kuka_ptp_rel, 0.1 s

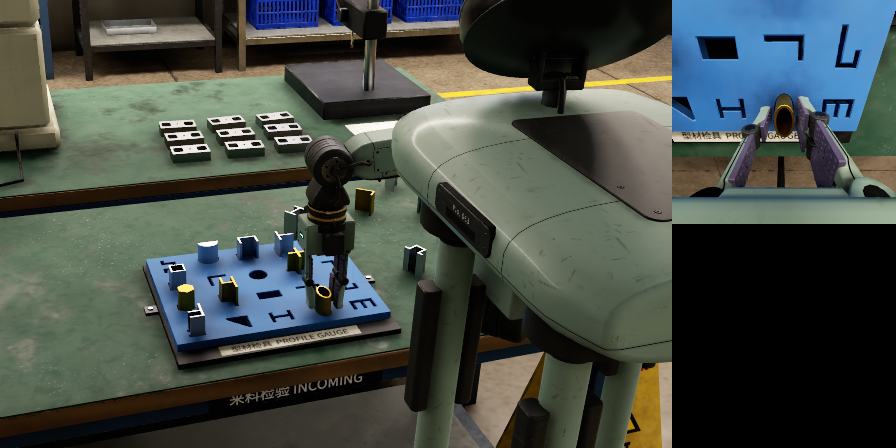R joints 46 106 -83 131 -73 84 85, 551 132 43, 0 0 -100, 1 -100 0, 32. Torso joints 621. Base. Camera -737 597 851, 84 -31 -44, -33 -94 4

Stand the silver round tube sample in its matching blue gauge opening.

PTP_REL {A1 0.49, A2 0.48, A3 1.29, A4 -0.37, A5 1.22, A6 0.72, A7 -0.55}
